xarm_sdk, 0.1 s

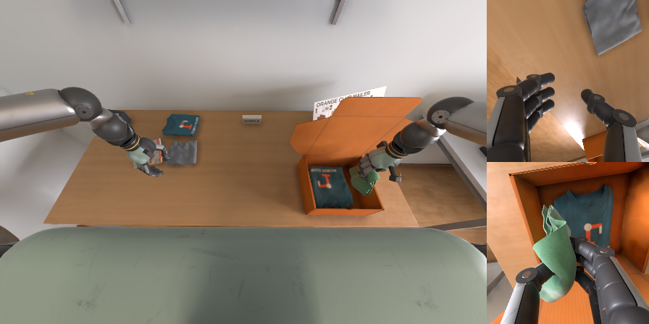R 412 -495 1026, -1 0 -100, 6 100 0, 1, tips 0 -9 145, 23 2 146, 0 10 149, -23 -3 145. L 434 330 1053, 6 -14 -99, 86 -49 12, 39, tips 0 29 145, 23 -28 147, 0 -28 147, -23 -28 147. Base. Head 0 60. Camera 121 -1 1619, 49 0 -87, 0 -100 0
right.set_servo_cartesian([412.4, -495.3, 1025.8, 179.9, -0.7, 176.6])
right.set_gripper_position(6)
right.move_thumb(0.0, -9.0, 145.4)
right.move_index(23.0, 1.7, 146.2)
right.move_middle(0.0, 9.6, 148.7)
right.move_ring(-23.0, -3.1, 145.2)
left.set_servo_cartesian([434.1, 330.1, 1053.2, 173.3, 5.1, 59.7])
left.set_gripper_position(261)
left.move_thumb(0.0, 28.9, 145.2)
left.move_index(23.0, -27.6, 146.6)
left.move_middle(0.0, -27.5, 146.8)
left.move_ring(-23.0, -27.5, 146.6)
base.move(0.0, 0.0, 0.0)
head.move(0.1, 60.2)

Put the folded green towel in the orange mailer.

right.set_servo_cartesian([411.5, -496.7, 992.9, 180.1, -0.4, 176.5])
right.set_gripper_position(0)
right.move_thumb(0.0, 4.0, 139.5)
right.move_index(23.0, -2.6, 144.3)
right.move_middle(0.0, -2.4, 143.8)
right.move_ring(-23.0, -6.0, 143.7)
left.set_servo_cartesian([433.8, 330.1, 1053.3, 173.2, 5.2, 59.7])
left.set_gripper_position(263)
left.move_thumb(0.0, 29.1, 145.2)
left.move_index(23.0, -27.7, 146.6)
left.move_middle(0.0, -27.7, 146.7)
left.move_ring(-23.0, -27.6, 146.5)
base.move(0.0, -0.1, 0.0)
